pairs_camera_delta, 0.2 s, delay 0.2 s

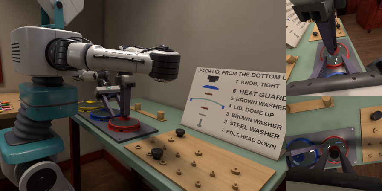R -84 70 823, -5 98 20, 39 20 -90, 48. L -116 91 866, 46 76 -46, -77 8 -63, 60. Base. Camera 308, 4 -98 -19

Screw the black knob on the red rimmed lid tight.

R: position x=+0 y=+0 z=+0 rotation rx=+2.3 ry=-49.9 rz=-9.8 | L: position x=-1 y=+5 z=+2 rotation rx=+0.8 ry=+0.0 rz=+0.2 grip=+1 | base forward=+0 left=+0 turn_left=+0.0
